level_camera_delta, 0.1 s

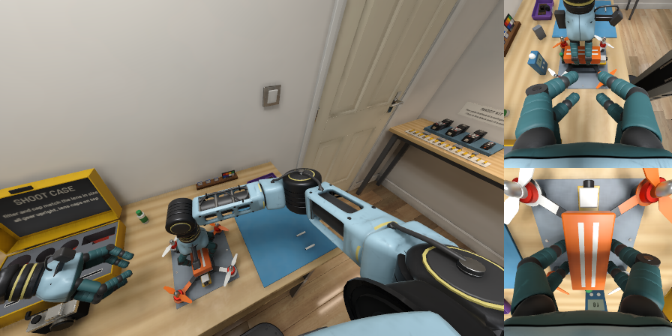R -173 582 228, -1 100 0, -91 -1 -42, 50, tips 19 -32 130, 19 34 131, -19 33 131, -19 -33 131. L -318 467 143, 72 62 32, 41 0 -91, 26, tips 19 21 131, 19 -21 131, -19 -21 131, -19 21 131. Base. Camera 1456, 0 67 75, 100 0 0

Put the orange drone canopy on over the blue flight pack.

R500500500500500500484t500516497i500473492m500473492r500526493 L500500500500500500499t500500500i500500500m500499500r500501500 B500500500
